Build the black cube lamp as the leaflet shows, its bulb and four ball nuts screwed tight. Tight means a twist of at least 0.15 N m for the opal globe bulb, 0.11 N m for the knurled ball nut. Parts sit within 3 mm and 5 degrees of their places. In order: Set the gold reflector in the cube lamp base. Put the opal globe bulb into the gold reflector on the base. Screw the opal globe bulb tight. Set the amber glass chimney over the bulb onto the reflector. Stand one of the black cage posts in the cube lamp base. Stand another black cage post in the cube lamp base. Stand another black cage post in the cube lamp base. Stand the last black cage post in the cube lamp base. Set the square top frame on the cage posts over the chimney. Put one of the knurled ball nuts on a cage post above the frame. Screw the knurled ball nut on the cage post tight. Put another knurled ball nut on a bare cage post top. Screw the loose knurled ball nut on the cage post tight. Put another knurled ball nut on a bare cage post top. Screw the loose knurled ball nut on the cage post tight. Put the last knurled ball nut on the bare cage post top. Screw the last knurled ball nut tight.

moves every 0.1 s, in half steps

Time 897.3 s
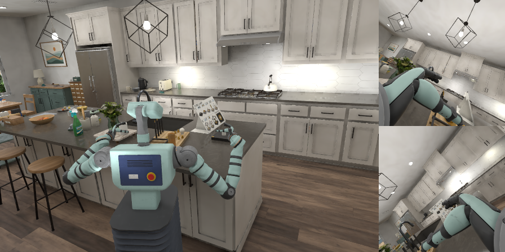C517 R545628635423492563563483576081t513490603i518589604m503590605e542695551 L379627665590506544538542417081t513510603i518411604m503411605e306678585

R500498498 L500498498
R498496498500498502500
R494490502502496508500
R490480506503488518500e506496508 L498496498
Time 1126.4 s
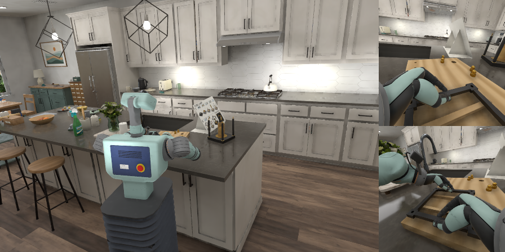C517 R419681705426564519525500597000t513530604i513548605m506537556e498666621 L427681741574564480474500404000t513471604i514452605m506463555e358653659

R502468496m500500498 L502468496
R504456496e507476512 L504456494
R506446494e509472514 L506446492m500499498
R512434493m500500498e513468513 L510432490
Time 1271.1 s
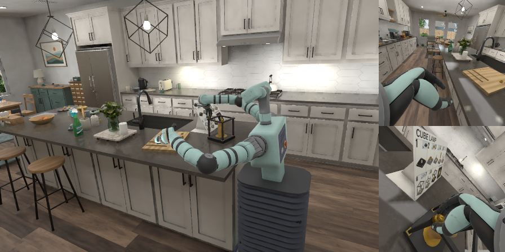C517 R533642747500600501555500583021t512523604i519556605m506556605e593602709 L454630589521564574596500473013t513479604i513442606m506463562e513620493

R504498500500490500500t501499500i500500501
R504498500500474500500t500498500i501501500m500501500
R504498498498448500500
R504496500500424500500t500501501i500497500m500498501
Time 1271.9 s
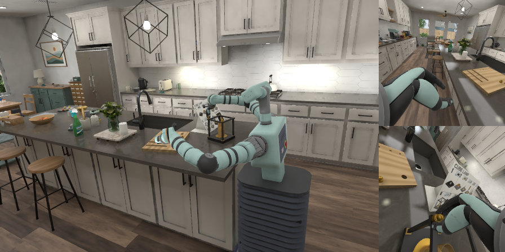C517 R533642748500600500478500598016t512525605i520553606m506552606e612607718 L454630589521564574596500473013t513479604i513442606m506463562e513620493

R502496498500488500500t501514495i499494498m499494497
R502498498500498500500t502522491i498490496m499491495
R502498498500512502500t502519492m500492496
R502496500498524502500t502514495i499492497m500494498
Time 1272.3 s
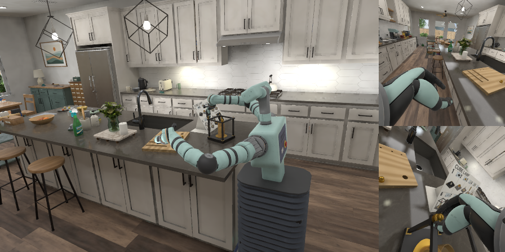C517 R533643747500600500481500598012t511527604i520552605m505551604e613608718 L454630589521564574596500473013t513479604i513442606m506463562e513620493

R502496500498530500500i499491497
R502496498500530500500t504515496
R502496498502530500500
R502496500500530500500
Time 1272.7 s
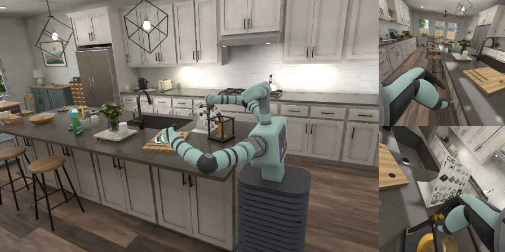C517 R533643747500600500504500600012t510527604i521551605m505551605e608606716 L454630589521564574596500473013t513479604i513442606m506463562e513620493

R502496500500530500500
R502496498500528500500t505513496i498493498m500495498
R502498498500528500500t505512496i498494498
R502498500500530500500t506511496m500496498
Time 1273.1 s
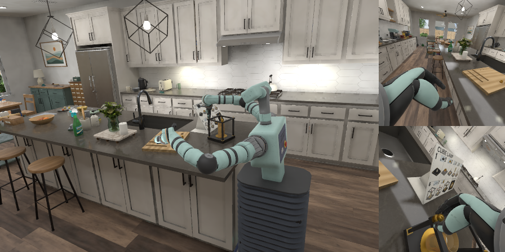C517 R533643747500600500526500597012t510527604i520551605m505551605e603605714 L454630589521564574596500473013t513479604i513442606m506463562e513620493

R502498500500530500500t506510497i498495498
R504496500500530500500
R504496500500530500500t505513496i499494498m500495498
R502496500500528500500t505516495i499492498m500494498
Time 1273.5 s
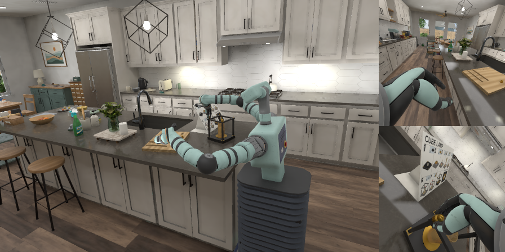C517 R533642747500600500547500588012t511527604i520551605m505551605e596603711 L453630589521564574596500473013t513479604i513442606m506463562e513620493

R504496500500516500500t506518494i498491497m500492497
Rt506520492i498491496m500491496
Rt507519493i498491497
Rt507517494m499492496
Rt505513496i498494498m499494497
Rt501505499i499498499m500498499
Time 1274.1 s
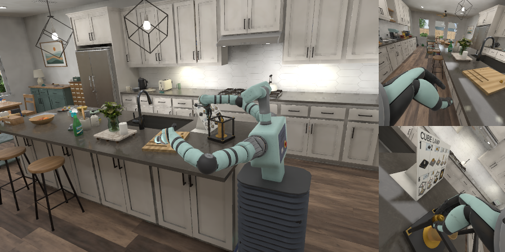C517 R533642747500600500550500586012t511527604i521551605m505551605e595603710 L454630589521564574596500473013t513479604i513442606m506463562e513620493

Rt500499500i500501500m501501500
Rt500499500i500501500m501502500
R504498498t501499500i500502500m500502500
Rt501498500i500503500m500503500
Rt501496500i500505500m500505501
Rt502496500i499505500m500504500
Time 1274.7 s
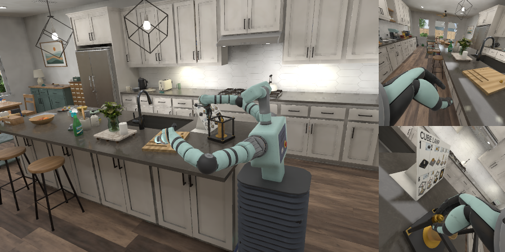C517 R533642747500600500551500586019t511523604i521555605m506555605e595603710 L454630589521564574596500473013t513479604i513442606m506463562e513620493

Ri499503500
hold
hold
R504496500500490500500
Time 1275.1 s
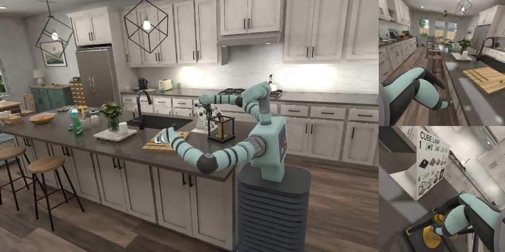C517 R533642747500600500550500587025t512521604i520558605m506558605e595603710 L454630589521564574596500473013t513479604i513442606m506463562e513620493

R504496500500476500500
R502498498500452500500
R504498498500432500500t500503500i500498500m500498500
R504496500500424502500t500505500i500496500m500496500
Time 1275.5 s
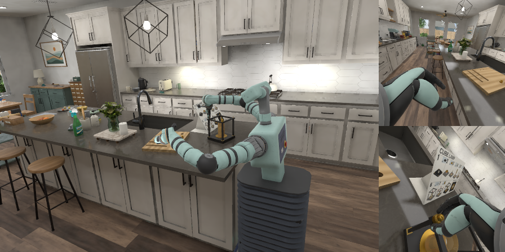C517 R533643747501600500512500599023t512522604i520557605m506557605e603605715 L454630589521564574596500473013t513479604i513442606m506463562e513620493

R504496500500426502500m500496500
R504498500500448500500t500504500i500496500m500496500
R502498500500474500500t500504500i500496500m500496500
R500498500500490502500t501504499i500499500m500499500
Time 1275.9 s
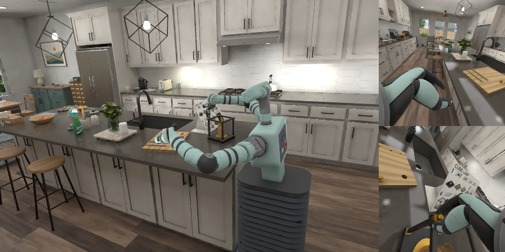C517 R533642748500600501479500598015t512525605i520553605m506552605e612608718 L454630589521564574596500473013t513479604i513442606m506463562e513620493

R500498498500498502500t501512496i499495498m499496498
R502498498500512500500t502520492i498492497m499493496e486492495
R502498500498526500500t503521492i498491497m499492496
R502496500500530500500t503517494m500493497
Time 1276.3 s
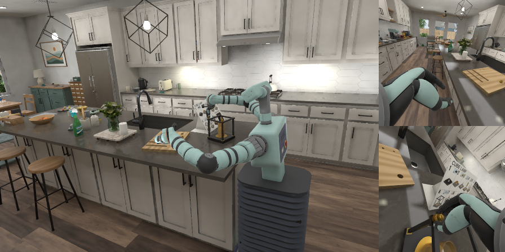C517 R533643747500600500491500600011t511528604i519553605m505551604e611607717 L454630589521564574596500473013t513479604i513442606m506463562e513620493

R502496500500530500500t503513496i499492498m500495498
R502496500500530500500
R504496500500532500500t505514495
R504496500500532500500t506517494m500493497
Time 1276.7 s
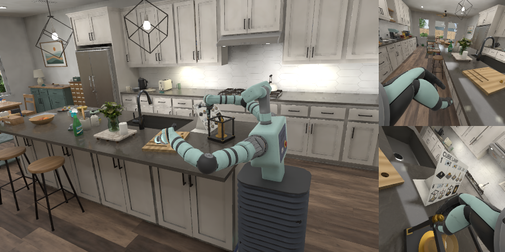C517 R533643747500600500514500599011t509528604i520551605m505551604e605605715 L454630589521564574596500473013t513479604i513442606m506463562e513620493

R502498500500530500500t507518493i499492497m500492497
R502496500500530500500t508520492i499491496m499491496
R502496500500530500500i499491497
R502496500500532500500t509519493
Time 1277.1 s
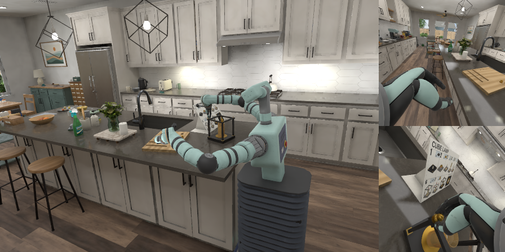C517 R533643747500600500536500593009t508529603i521551605m505550604e599604713 L454630589521564574596500473013t513479604i513442606m506463562e513620493

R502496500500530500500i497491497m500493497
R502496498502518500500
Rt510517494m500495498
Rt511515494i498492497
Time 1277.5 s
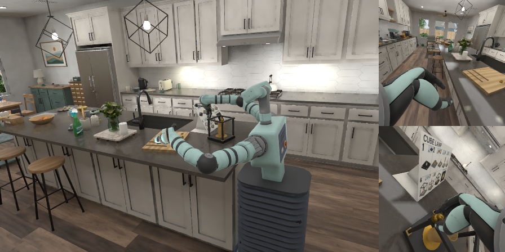C517 R533642747500600501546499589009t508529603i520552605m505550604e596602711 L454630589521564574596500473013t513479604i513442606m506463562e513620493

Rt511515495
Rt508511497i498494498m500497499
Rt503504499i499498499m500499499
Rt499500500i500501500m500501500
Rt500499500i500501500m500501500
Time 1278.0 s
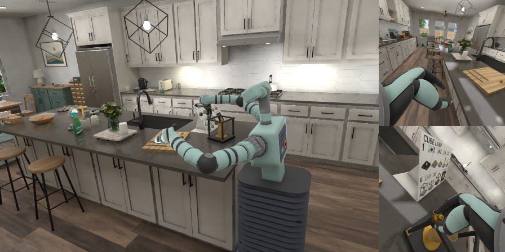C517 R533642747500600501546499589012t507527604i521553605m504551604e596602711 L454630589521564574596500473013t513479604i513442606m506463562e513620493

Rt501499500i500502500m500502500
Rt501498500i500502500m500503500
R502498500t502495500i500505500m500506500
Rt504494500i500503500m500506501
Rt505495500m501504501
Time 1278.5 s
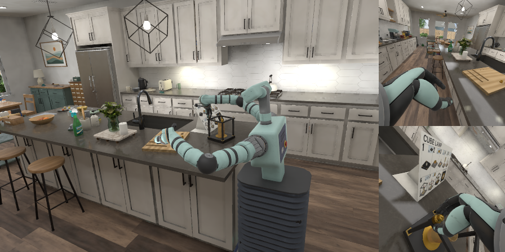C517 R533642747500600501546499589022t509523604i521557605m504556604e596602711 L454630589521564574596500473013t513479604i513442606m506463562e513620493

Rt503498501
R504496500500498500500
R504496500500488500500
R504498498500476500500t501503500i499498500m500498500
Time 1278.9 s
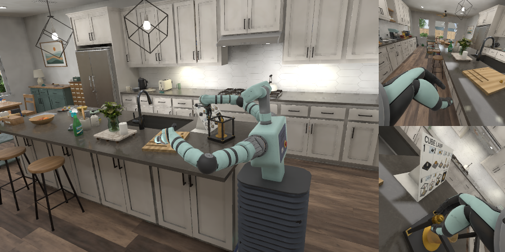C517 R533642748500600501543499590025t512520605i521557605m505558605e597603711 L454630589521564574596500473013t513479604i513442606m506463562e513620493

R504498498500458500500t501506500i499496500m500496500
R504498500500444500500t501506500m500496500
R504498500500456500500t500505500i500496500m500496500
R504496500500476502500t500499500i500496500m500496500
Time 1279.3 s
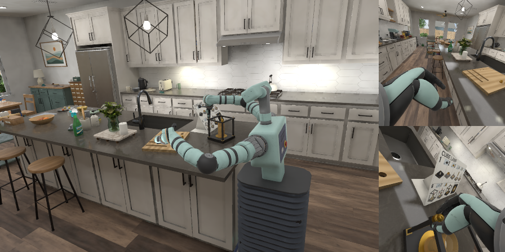C517 R533643747501600501511499599016t513525605i520554605m505553605e605605715 L454630589521564574596500473013t513479604i513442606m506463562e513620493

R502496500498488502500t501506498i500499499m500498499
R502498500498498500500t501514495i499496498m500496498
R502498500500514500500t502517494i499495498m500496497
R502496500500526500500t502516494i499494498m500495497
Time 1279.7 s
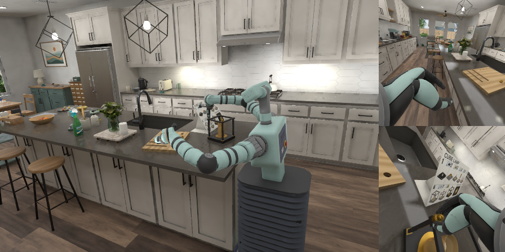C517 R533643747500600500510500599013t512527604i520553605m505551604e606605715 L454630589521564574596500473013t513479604i513442606m506463562e513620493

R502496500500532500500t503517494i499492498m499494497
R502496500500534500500t504519493i499491497m499492497
R502496500500532500500
R504496500500532500500t506521492i498491497m500491497
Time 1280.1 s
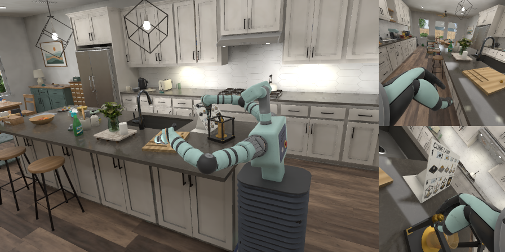C517 R533643747500600500534500594011t510528604i520552604m505551604e599604713 L454630589521564574596500473013t513479604i513442606m506463562e513620493

R504496500500532500500
R502496500500530500500
R502498500502518500500
Rt510520492m499491496
